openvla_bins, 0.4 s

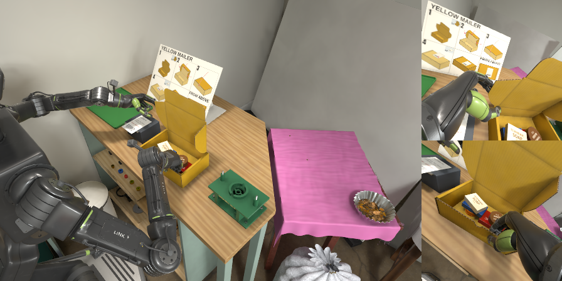R -175 114 1108, -16 64 75, 57 -56 60, 0, tips 16 48 122, 20 60 125, 4 60 124, -12 58 121, -28 60 109. L -248 -125 1227, 77 64 6, -44 60 -67, 42, tips 15 -19 124, 24 -75 125, 7 -76 125, -10 -40 66, -22 -39 60. Base. Camera 883, 0 -75 -67

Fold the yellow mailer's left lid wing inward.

128 129 129 128 128 128 0 128 128 128 128 128 128 128 128 128 128 128 128 128 128 128 113 150 104 128 114 116 111 128 128 128 128 128 128 128 128 128 128 128 128 128 128 128 128 128 128
